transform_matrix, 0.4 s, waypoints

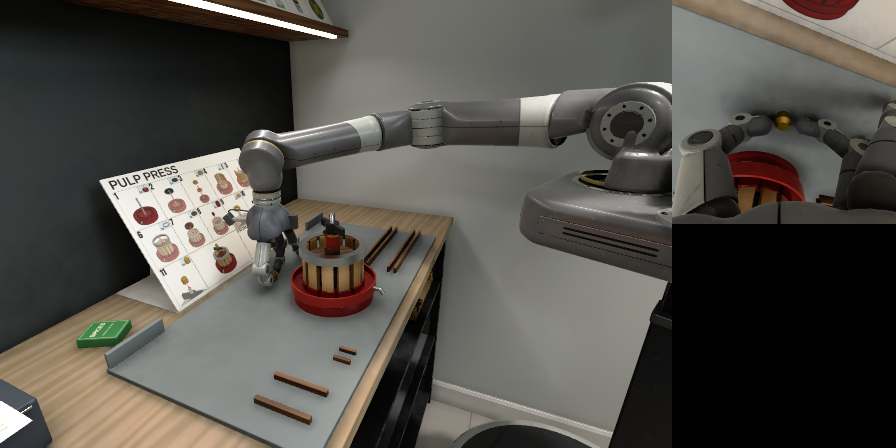R 585 398 19, -1 0 -100, 63 -77 0, 29, tips 0 -27 158, 30 125 157, 0 25 160, -30 122 160. Base. Camera -89 778 429, 71 -61 -35, -65 -76 -2
matrix: 0.774 0.634 -0.005 0.585 0.634 -0.774 0.001 0.398 -0.004 -0.004 -1.000 0.019; gripper: 0.029; thumb: 0.000 -0.027 0.158; index: 0.030 0.125 0.157; middle: 0.000 0.025 0.160; ring: -0.030 0.122 0.160
base: 0.000 0.000 0.000

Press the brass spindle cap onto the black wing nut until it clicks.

matrix: 0.774 0.633 -0.004 0.585 0.633 -0.774 0.001 0.398 -0.003 -0.003 -1.000 0.016; gripper: 0.019; thumb: 0.000 -0.022 0.158; index: 0.030 0.124 0.157; middle: 0.000 0.019 0.160; ring: -0.030 0.124 0.157
